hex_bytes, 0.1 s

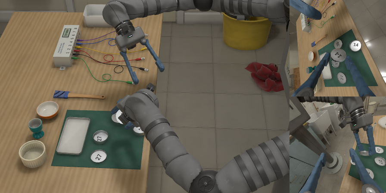R -34 1023 1178, 44 55 -72, -89 15 -43, 84. L -127 1129 1073, -31 78 55, 65 60 -48, 55. Camera 1238, -3 69 72, 100 4 0

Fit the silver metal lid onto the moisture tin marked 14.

7DC87B8107B387787B60B8197D67BE8BD8807FDA11
